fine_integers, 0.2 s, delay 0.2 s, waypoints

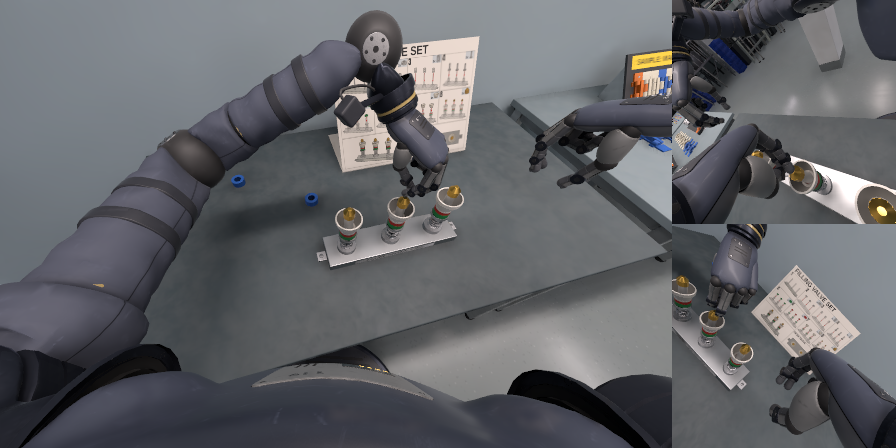R 420 -332 240, 0 -1 -100, 85 52 0, 28, tips 15 25 125, 23 68 126, 6 68 126, -10 40 66, -21 39 59. L 414 -109 188, 0 0 -100, 43 90 0, 0, tips 9 -53 117, 21 -46 121, 7 -58 126, -10 -42 57, -22 -41 52. Base. Camera 122 4 504, 55 3 -83, 6 -100 0
41958,-33152,24049,15313,27380,-56,2767,1490,2550,12450,2344,6802,12567,604,6831,12563,-974,4025,6558,-2148,3948,5920,41387,-10928,18764,-6940,-30605,-68,0,898,-5272,11727,2148,-4631,12054,680,-5821,12591,-1046,-4235,5711,-2211,-4095,5185,0,0,0

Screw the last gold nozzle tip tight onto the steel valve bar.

41886,-33184,24094,15296,27381,53,2825,1443,2492,12475,2340,6797,12568,590,6788,12559,-979,4016,6523,-2120,3939,5864,41308,-10902,18868,-3435,-31266,-85,2670,1449,-2624,12473,2350,-6778,12546,680,-6821,12491,-988,-4088,6445,-2111,-3995,5685,-11,0,-4
